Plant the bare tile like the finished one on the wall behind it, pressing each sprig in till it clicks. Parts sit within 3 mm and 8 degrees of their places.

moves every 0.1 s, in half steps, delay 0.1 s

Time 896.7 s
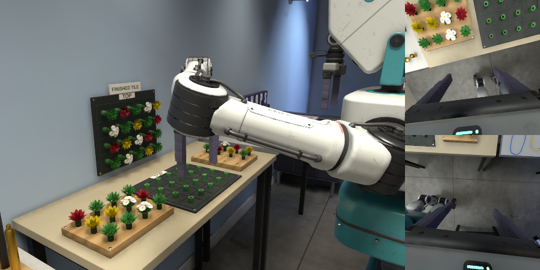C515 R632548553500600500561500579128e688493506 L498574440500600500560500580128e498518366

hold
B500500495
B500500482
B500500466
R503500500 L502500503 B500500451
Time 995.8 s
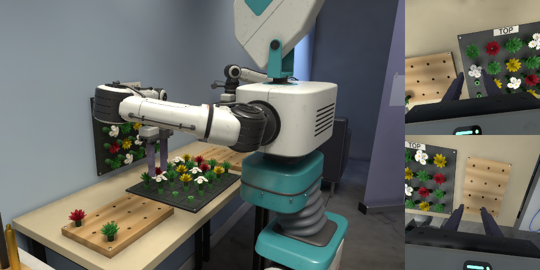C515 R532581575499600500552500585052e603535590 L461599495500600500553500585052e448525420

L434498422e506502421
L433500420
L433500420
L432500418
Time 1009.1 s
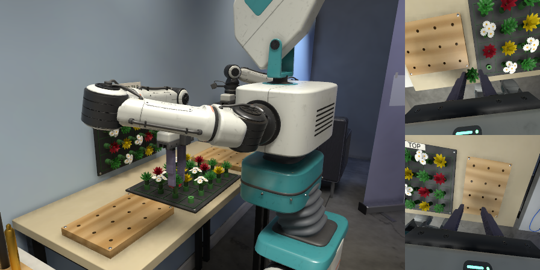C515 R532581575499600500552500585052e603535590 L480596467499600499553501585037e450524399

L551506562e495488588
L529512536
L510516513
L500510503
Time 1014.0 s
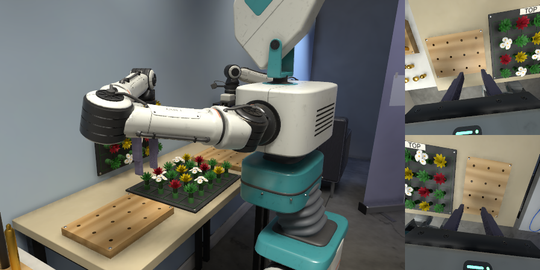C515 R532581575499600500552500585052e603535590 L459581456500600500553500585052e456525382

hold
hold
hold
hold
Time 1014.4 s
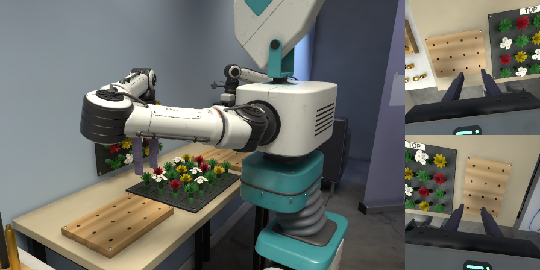C515 R532581575499600500552500585052e603535590 L459581456500600500553500585052e456525382

done
